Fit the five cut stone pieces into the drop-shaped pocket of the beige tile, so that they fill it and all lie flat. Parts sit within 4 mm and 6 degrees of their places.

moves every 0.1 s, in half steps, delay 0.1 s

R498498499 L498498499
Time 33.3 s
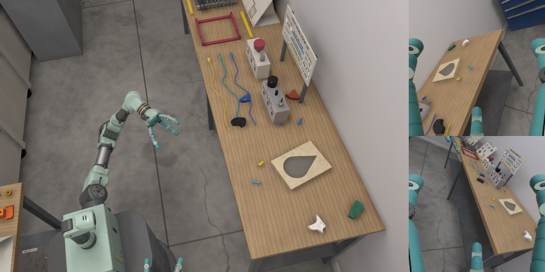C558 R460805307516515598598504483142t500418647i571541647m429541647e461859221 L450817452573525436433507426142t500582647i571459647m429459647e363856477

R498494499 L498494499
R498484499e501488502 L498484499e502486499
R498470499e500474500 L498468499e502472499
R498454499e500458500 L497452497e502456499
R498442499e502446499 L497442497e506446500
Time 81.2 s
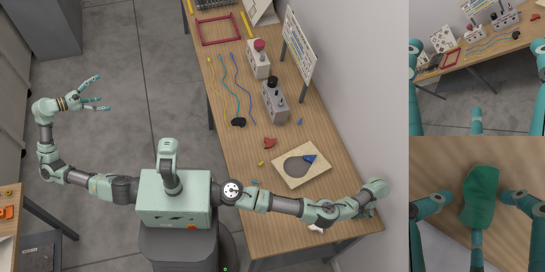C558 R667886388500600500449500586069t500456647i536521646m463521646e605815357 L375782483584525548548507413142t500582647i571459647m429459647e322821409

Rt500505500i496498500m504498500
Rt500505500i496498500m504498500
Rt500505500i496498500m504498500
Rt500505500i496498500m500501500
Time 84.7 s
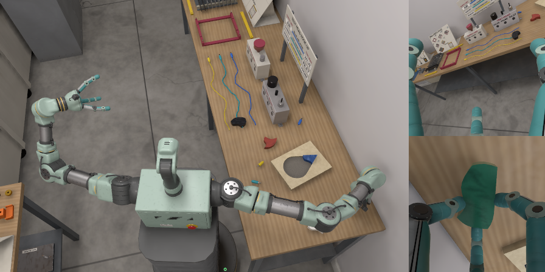C558 R659873396501600500417501555046t500475646i529516646m470517646e604810351 L375782483584525548548507413142t500582647i571459647m429459647e322821409

R435496551501404502500
R435496551500406500500
R435496551500406500500
R435496551500406500500
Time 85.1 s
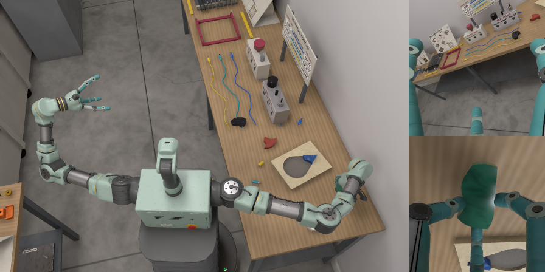C558 R648873405500600500400500501046t500475646i529516646m470517646e604809350 L375782483584525548548507413142t500582647i571459647m429459647e322821409

R435496551500406500500e506496515
R435496551500406500500i490492496m509493497e505500517
R435496551500406500500
R435496551500406500500
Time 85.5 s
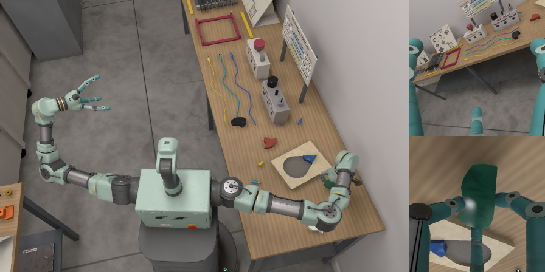C558 R637873414501600500415501447046t500475646i529516646m470517646e604808352 L375782483584525548548507413142t500582647i571459647m429459647e322821409

R435496551500406500500
R435496551500406500500
R435496551501404502500
R435496551501404502500e508504537
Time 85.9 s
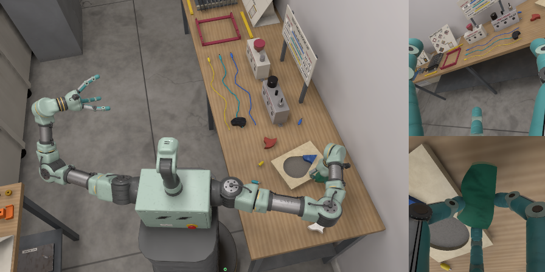C558 R626873423501600500457500410046t500475646i529516646m470517646e605806356 L375782483584525548548507413142t500582647i571459647m429459647e322821409

R437496551500406500500
R439496550502408499500
R442500545502416499500
R457512533502436499500
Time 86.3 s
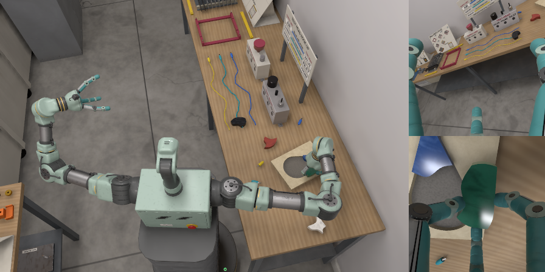C558 R615873432500600500512500401046t500475646i529516646m470517646e607807362 L375782483584525548548507413142t500582647i571459647m429459647e322821409

R472522520500460500500
R488520508500482500500
hold
hold
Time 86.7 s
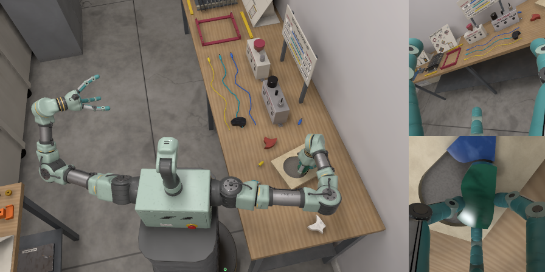C558 R609877437500600501542500409046t500475646i529516646m470517646e607807367 L375782483584525548548507413142t500582647i571459647m429459647e322821409

R499496498
Ri490492496m508493497
hold
R499498496
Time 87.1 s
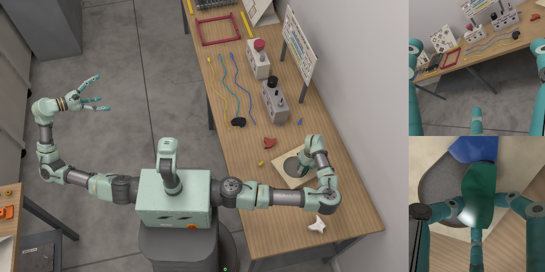C558 R609877437500600501541501409046t500475646i529515646m470517646e607807367 L375782483584525548548507413142t500582647i571459647m429459647e322821409

R498498494501502498500
R498500494
R499502496
hold
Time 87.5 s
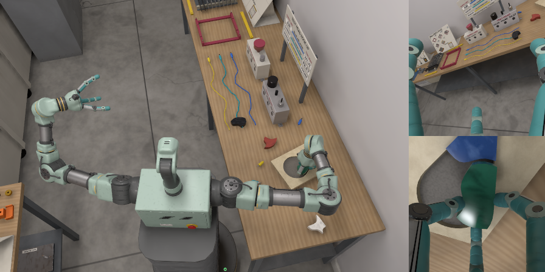C558 R609877437501600501541501409046t500474646i529515646m470516646e607807367 L375782483584525548548507413142t500582647i571459647m429459647e322821409

R498504499
R499504498
R499506498
R499508498
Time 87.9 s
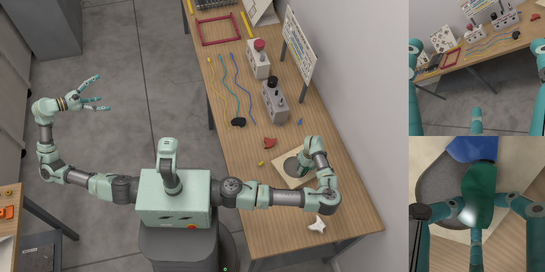C558 R609879437501600501541501409046t500474646i529515646m470516646e607807367 L375782483584525548548507413142t500582647i571459647m429459647e322821409

R499508498
R499510498
R499508496
R501508496
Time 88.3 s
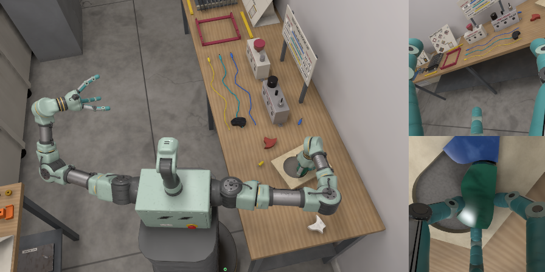C558 R609881437501600501541501409046t500474646i529515646m470516646e607807367 L375782483584525548548507413142t500582647i571459647m429459647e322821409

R503504497502498499500
R505502496
R505500496
R503500495500498500500
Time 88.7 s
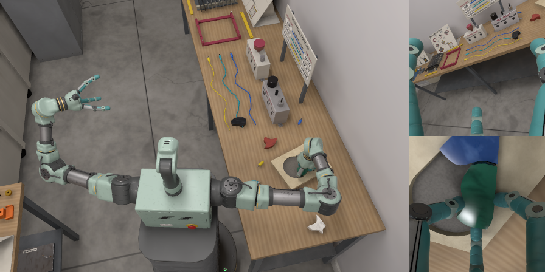C558 R610882437501600502541501409046t500474646i529515646m470516646e607807367 L375782483584525548548507413142t500582647i571459647m429459647e322821409

hold
hold
R499496498
hold
R499498498t500507498i493494498m505496499
